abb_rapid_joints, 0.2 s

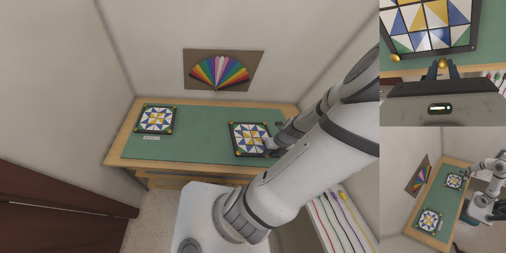R joints 33 14 136 1 30 -38, 352 -186 72, 0 1 -100, 9 -100 -1, 26. Torso joints 467. Base. Camera -2 162 672, 61 10 -78, 16 -99 0
MoveAbsJ [32.7,13.6,136.4,0.6,30.4,-38.3], vmax, fine, tool0;
g_MoveTo 25.8;
Set_torso [467.2];
Set_base [0.0,0.0,0.0];

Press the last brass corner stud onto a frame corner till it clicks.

MoveAbsJ [36.7,17.4,129.5,0.0,33.5,-41.9], vmax, fine, tool0;
g_MoveTo 0.0;
Set_base [-0.1,0.0,0.0];
